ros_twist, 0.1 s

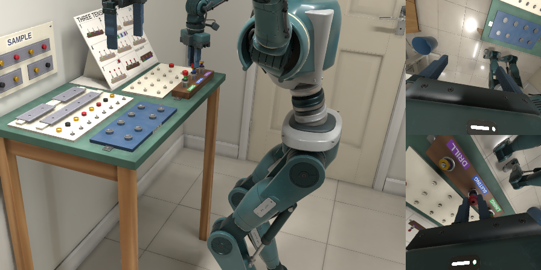R 394 -178 948, 0 0 -100, -90 44 0, 19. L 333 465 1205, 0 0 -100, 0 -100 0, 110. Base. Camera -126 1332 1466, 26 -85 -45, -95 -32 5

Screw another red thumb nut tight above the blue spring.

right_twist: {linear: {x: 0.000, y: 0.000, z: 0.000}, angular: {x: 0.00, y: 0.00, z: -2.11}}
right_gripper: {position: 0.013}
left_twist: {linear: {x: 0.000, y: 0.000, z: 0.000}, angular: {x: 0.00, y: 0.00, z: 0.00}}
left_gripper: {position: 0.110}
cmd_vel: {linear: {x: 0.000, y: 0.000}, angular: {z: 0.00}}
